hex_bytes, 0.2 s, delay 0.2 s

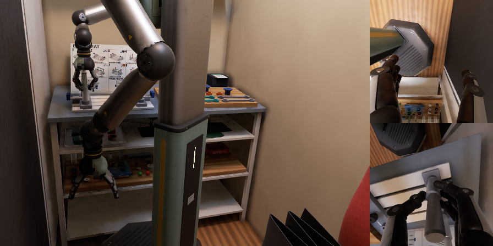R -450 385 1431, 0 100 1, -99 0 -13, 26, tips 0 -19 144, 23 13 145, 0 25 148, -23 14 145. L -279 630 920, -1 100 -2, -96 -1 -29, 126, tips 0 76 145, 23 -74 147, 0 -74 147, -23 -74 147. Base. Camera 1301, 2 35 94, 100 -6 0

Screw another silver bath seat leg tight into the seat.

8057FC80480C7FC8CCEA0800800800800800800800800800800800800800800800800800800000800800800800800800800800800800800800800800800
